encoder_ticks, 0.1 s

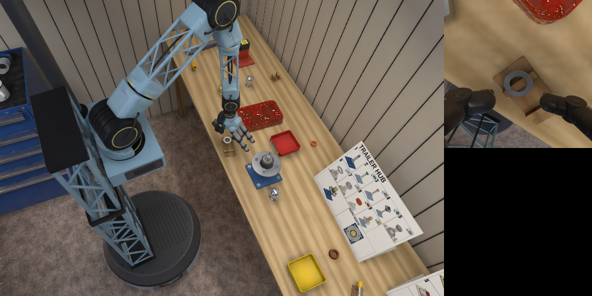R joints -11 51 -4 125 36 5 30, 542 63 904, 0 0 -100, 53 -85 0, 48, tips 0 -37 157, 30 125 157, 0 35 160, -30 124 157. Torso joints 717. Base. Camera 73 -709 2212, 26 46 -85, 89 -45 3
1925,2629,2006,3474,2460,2103,2393,48,0,-37,157,30,125,157,0,35,160,-30,124,157,717,0,0,2048

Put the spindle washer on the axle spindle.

1944,2657,2026,3464,2459,2078,2388,48,0,-37,157,30,124,157,0,35,160,-30,124,157,717,0,0,2048
